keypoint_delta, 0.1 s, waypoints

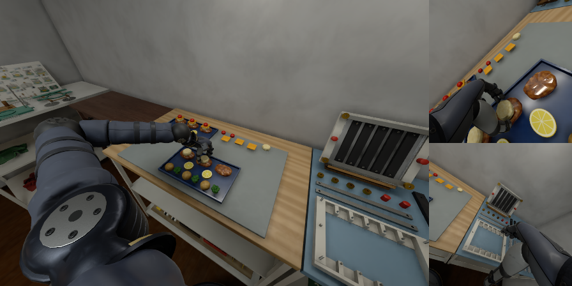R 301 190 30, 0 100 0, 65 0 76, 96, tips 15 -12 123, 21 106 124, 4 106 125, -13 107 122, -28 104 102. L -47 503 505, 0 100 0, -62 0 -79, 45, tips 15 -13 125, 24 -73 126, 7 -73 126, -10 -41 61, -22 -40 56. Base. Camera 560, 0 63 77, 100 0 0

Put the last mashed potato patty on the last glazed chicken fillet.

R500500500 L503487501488500484514500515t500508500i500488500m500487500r500500502l501501502 B500500500
